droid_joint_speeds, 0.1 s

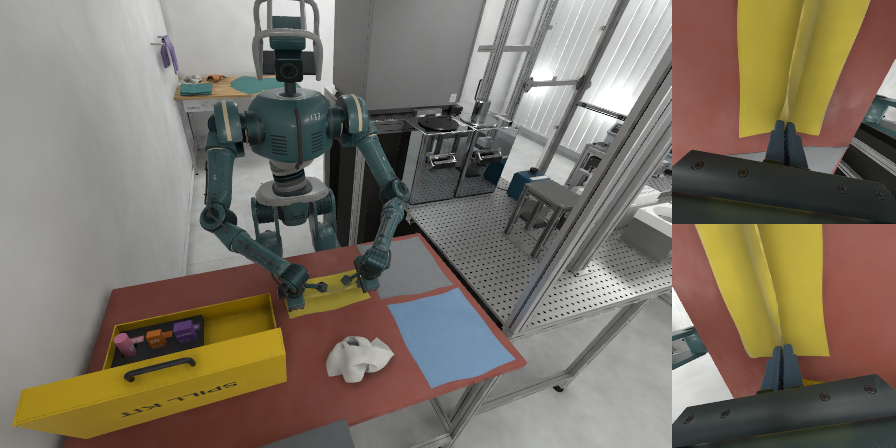R joints 53 13 -67 58 69 -100 -50, 450 -106 31, -42 0 -91, 91 0 -42, 2. L joints 50 17 -63 62 66 -102 -51, 444 132 31, -42 0 -91, -91 0 42, 3. Torso joints 479. Base. Camera 1117 -199 843, -75 26 -60, 30 95 4

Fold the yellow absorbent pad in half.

[0.00, 0.00, 0.00, 0.00, 0.00, 0.00, 0.00, 0.81, 0.00, 0.00, 0.00, 0.00, 0.00, 0.00, 0.00, 0.82, 0.000, 0.000, 0.000, 0.00]
